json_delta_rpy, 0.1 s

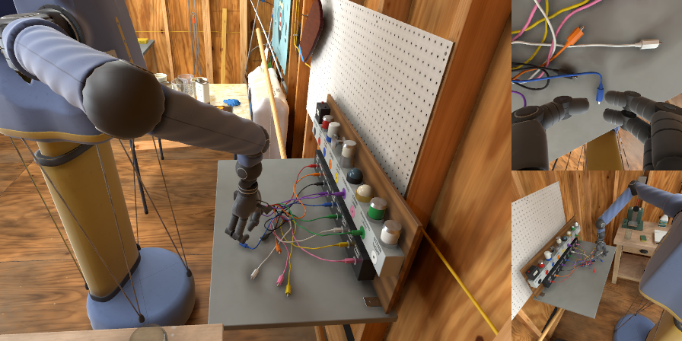R 643 -188 59, -4 3 -100, -35 -94 -1, 21, tips 0 -23 159, 15 21 160, -15 21 160. Base. Camera 874 -969 837, -21 81 -54, 97 26 1

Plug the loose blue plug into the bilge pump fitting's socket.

{"arm": {"position": {"x": -1.0, "y": -0.3, "z": -0.3}, "rotation": {"roll": 0.1, "pitch": 0.1, "yaw": 0.5}, "grip": 0.13}}
